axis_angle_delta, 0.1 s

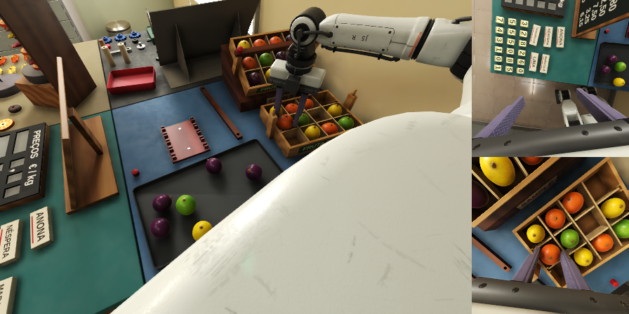R 397 -501 61, 0 0 -100, -92 -39 0, 50. L 364 249 279, 0 0 -100, 0 -100 0, 128. Base. Head -42 52. Camera 126 -50 515, 46 -41 -79, -67 -74 0

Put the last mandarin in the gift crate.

right position: 0.0 0.0 0.0; gripper: 6.5
head: 0.1 0.0
